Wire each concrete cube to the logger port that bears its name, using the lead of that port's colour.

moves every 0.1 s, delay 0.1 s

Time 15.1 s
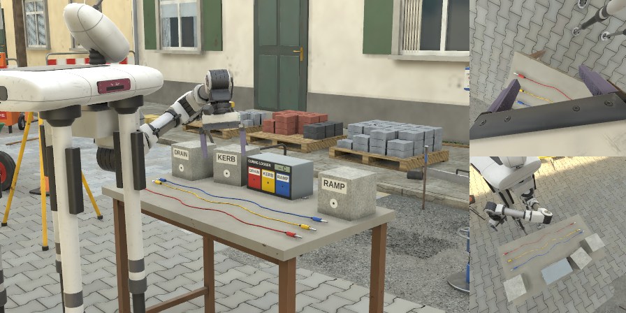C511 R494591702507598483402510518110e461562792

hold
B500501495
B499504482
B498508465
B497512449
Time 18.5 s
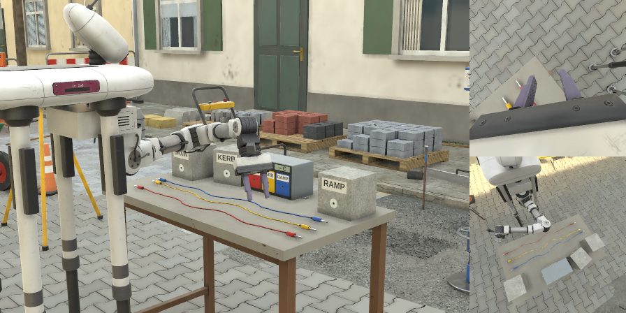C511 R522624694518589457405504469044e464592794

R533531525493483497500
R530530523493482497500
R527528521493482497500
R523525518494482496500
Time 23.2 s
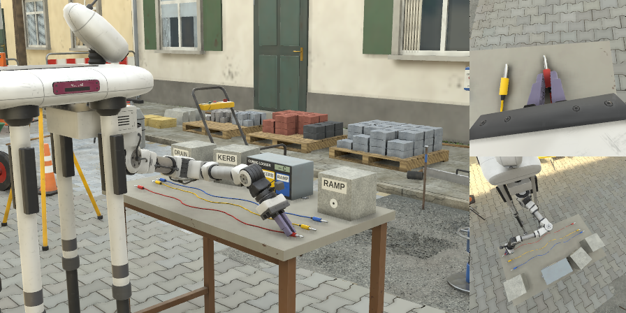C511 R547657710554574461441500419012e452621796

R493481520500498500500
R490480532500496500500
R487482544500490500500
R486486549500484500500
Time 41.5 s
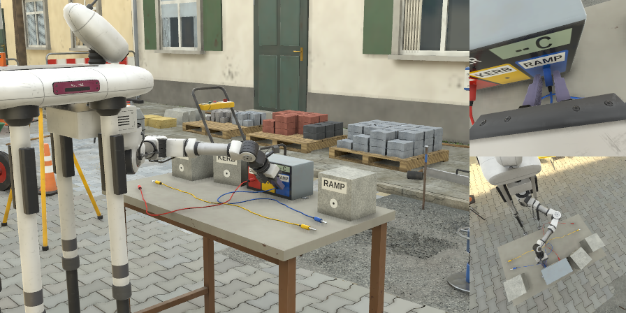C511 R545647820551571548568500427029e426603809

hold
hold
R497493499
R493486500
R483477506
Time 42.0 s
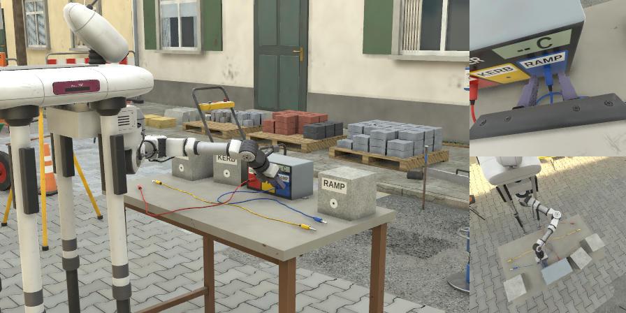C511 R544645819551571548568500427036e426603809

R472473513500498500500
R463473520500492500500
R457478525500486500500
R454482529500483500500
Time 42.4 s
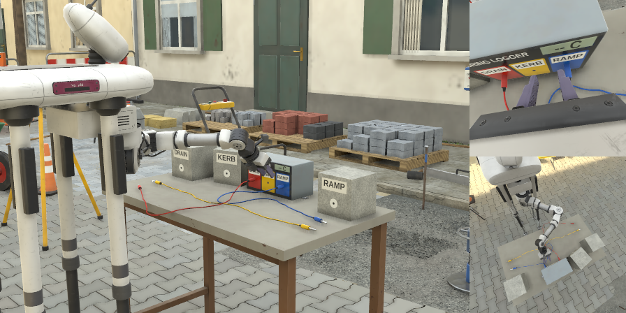C511 R532635825548571551573500432036e417598811

R452486531500483500500
R451488531500483500500e470491499
R450491531500484501500e469491497
R450493531500485501500e467492496
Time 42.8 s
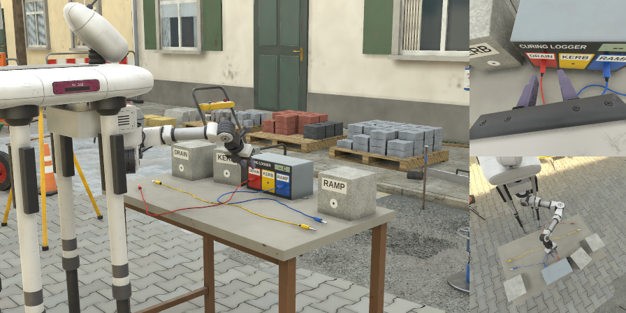C511 R512629838535571561587500451036e404595811

R450495531499486500500e469498495
R450496531500486500500e469500494
R450498531500486500500
R450501530500487501500
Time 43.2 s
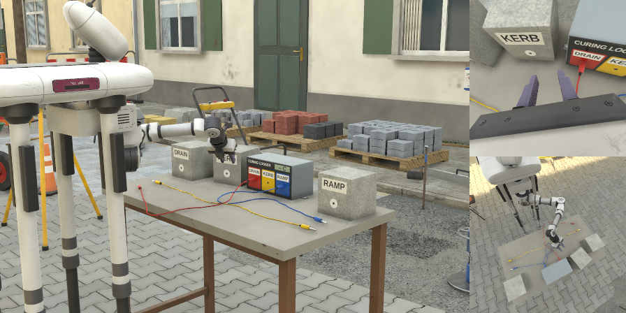C511 R492627850521571567595500470036e391593809

R449501531500487500503
R449502530500487500500
R449504529500486500500
R449506528500486500500
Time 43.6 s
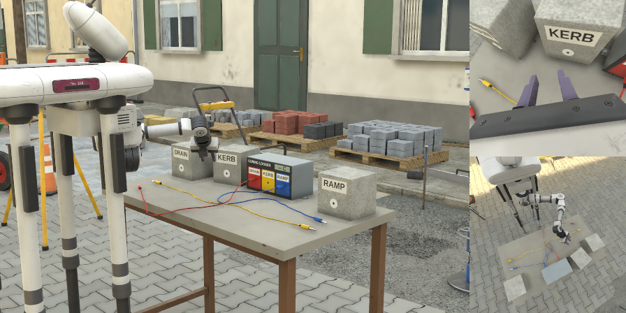C511 R471627862509572569599500488036e379594805

R449508528500486500500
R449510527500486500500e481500491
R449512526500485501500
R448515524500484501500
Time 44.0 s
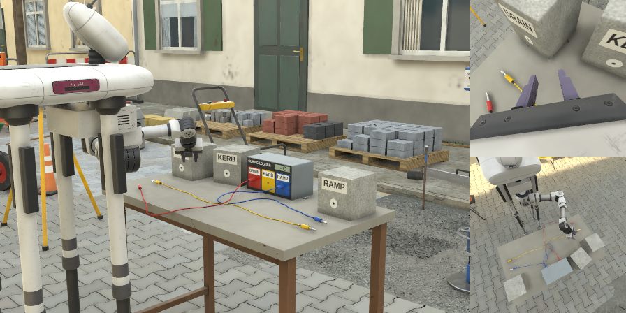C511 R450631874495572569600499508039e370596801

R449517522500484500500
R450523519500483500500
R452527516500482500500
R458530511500483500500
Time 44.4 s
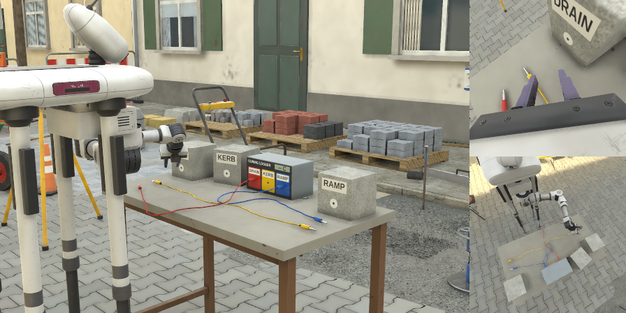C511 R429639882479572566595500531039e364599798

R464531505500486500500
R476526501500491500500
R486518499
R495509499
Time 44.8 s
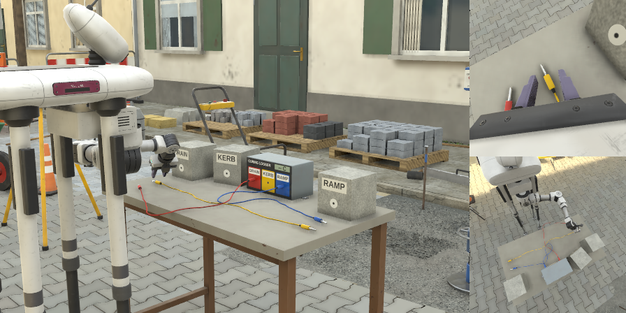C511 R416651884468572561588500547039e362605796

R498503499
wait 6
R501500500
hold
hold
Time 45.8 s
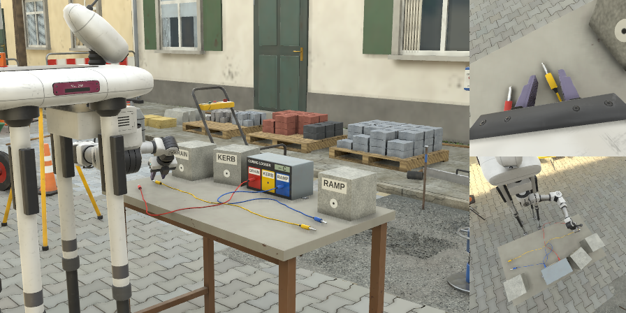C511 R415652884468572562589500547039e361606795

hold
R502504500500499500503
R503508500
R503512500500499500500
R502512500500499500460
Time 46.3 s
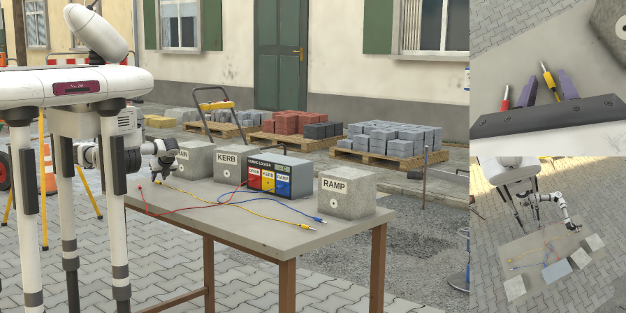C511 R416654884467572561588500547039e362607796

R501510500
R500506501
R500503500
hold
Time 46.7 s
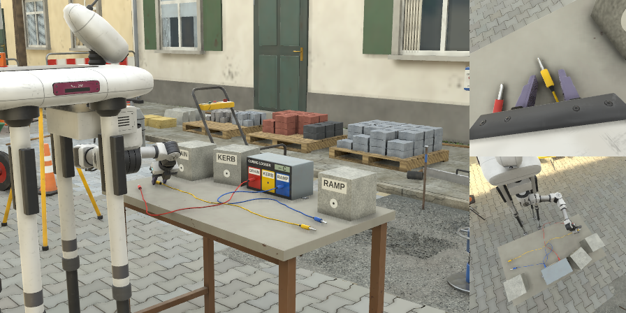C511 R416657884466572561588500548033e363609796

hold
hold
hold
hold
R501495500500502500500
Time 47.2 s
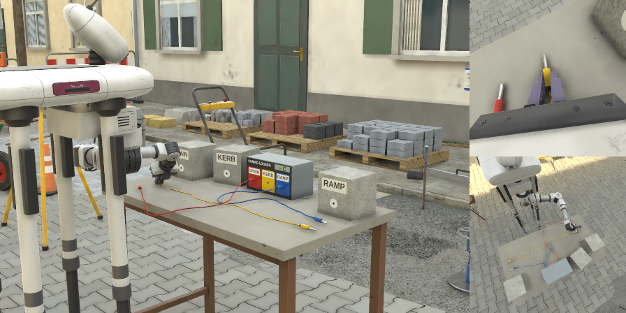C511 R416657884466572561588500548012e363609796

R504488500500504500500
R509481498500508500500
R515480495500513500500
R523481492500517500500
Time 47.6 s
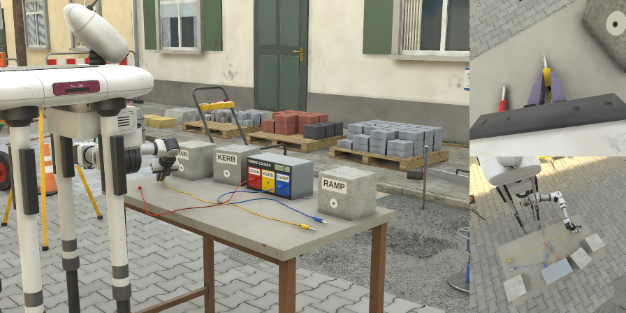C511 R419652883471572564591500541012e362606796

R531483490500519500500
R539486487500520500500
R543489485500520500500
R547493484500519500500
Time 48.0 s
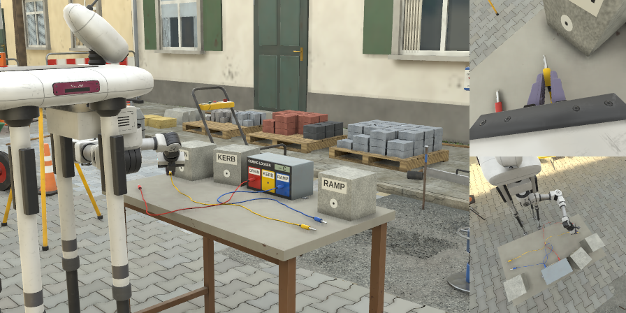C511 R432646879489572569599500515012e360603795

R549496483500519500500
R551498483500520500500
R551499483500520500500e513498508
R550501484500519499500e516499509
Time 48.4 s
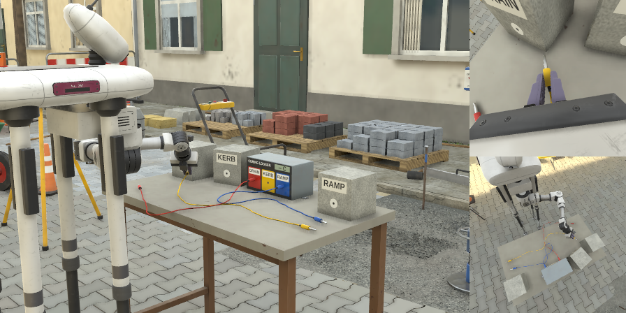C511 R453644872508572569599501488012e363602797

R548503486500519499500e514499508
R544505488500520500500
R540504491500520500500
R534503494500518500500
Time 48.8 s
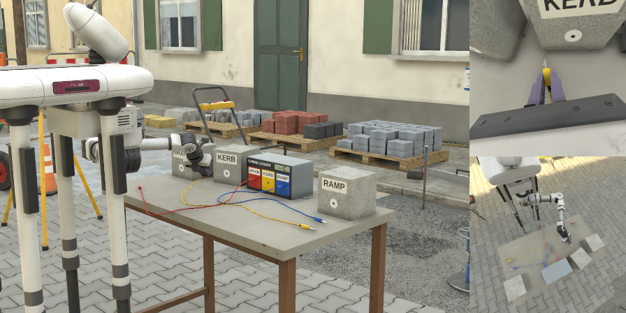C511 R472645867527572564592501461012e369602801

R527503497500516500500
R518502500500512500500
R511502502500508499500
hold
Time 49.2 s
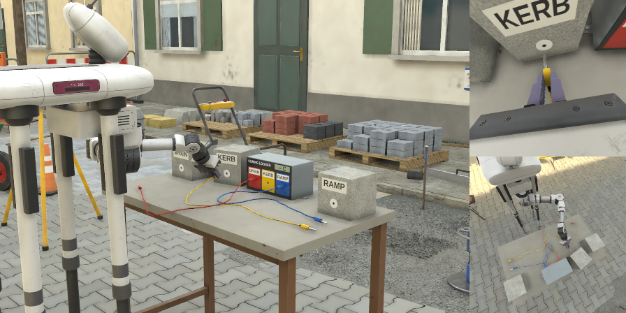C511 R482646866539572558582500443012e373602802

hold
R500500500
hold
R500500501
R502500504499499501500
R505500507
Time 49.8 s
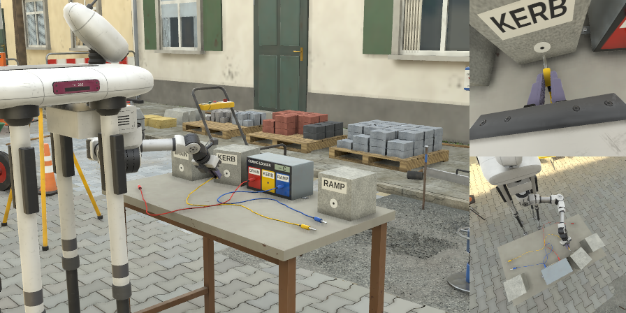C511 R483647866541571557581500442012e374602803

R507500509
R506500508
R505499508
R505499507
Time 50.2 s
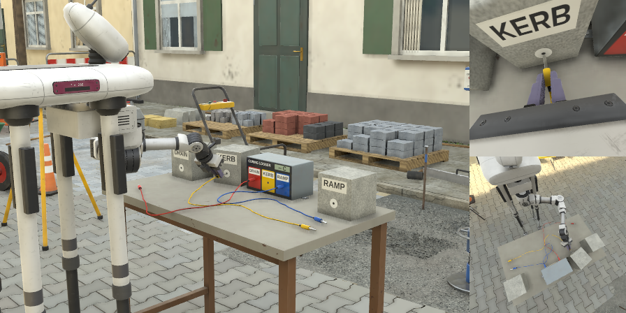C511 R485647869540572557582500443012e377602804

hold
hold
R500500500
hold
R501500501
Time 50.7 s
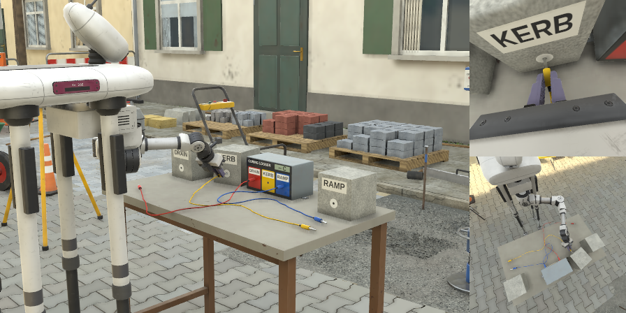C511 R486647871540572557582500442012e379602805

R503500504
R505500508
R507500510
R508500511
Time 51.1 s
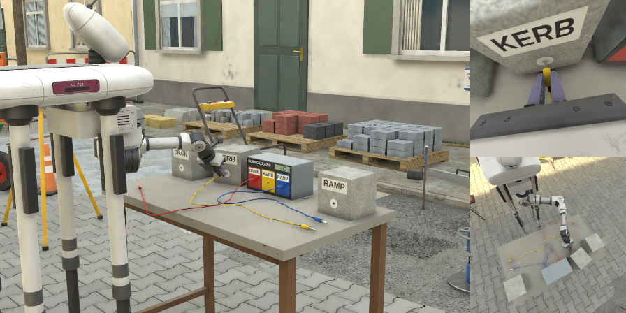C511 R487647873540572556582500442012e380602805

R507500511
R508501512
R507501511
R506500508
